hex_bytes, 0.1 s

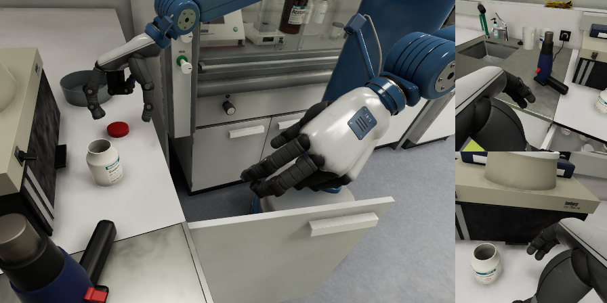R -220 396 546, 1 91 -40, -100 0 -1, 94, tips 22 9 176, 34 124 178, 9 124 178, -14 57 94, -30 55 85. L 109 321 341, -52 81 28, 48 0 88, 96, tips 21 -8 177, 34 -125 178, 9 -125 178, -14 -58 93, -31 -55 85. Camera 1411, 7 67 74, 99 -11 0

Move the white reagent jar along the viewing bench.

84780586F7BE8418854F88008008008008008008008008008008008008008008008247B68687F485F8074B0800800800800800800800800800800800800800800800
